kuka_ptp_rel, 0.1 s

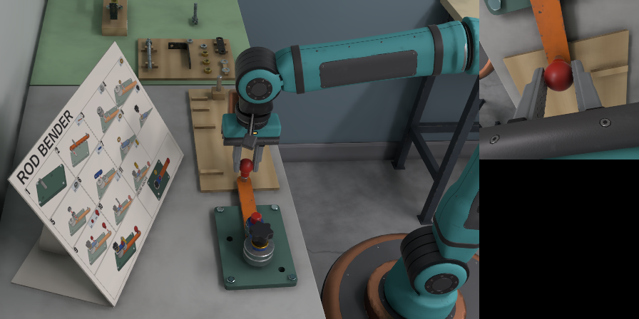R joints -9 -10 113 0 76 84, 547 73 64, 0 0 -100, 97 26 0, 29. Camera 517 1015 899, 4 -75 -66, -99 -12 9

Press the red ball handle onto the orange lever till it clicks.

PTP_REL {A1 0.00, A2 0.08, A3 0.35, A4 0.00, A5 -0.43, A6 0.00}
GRIP(17.9)
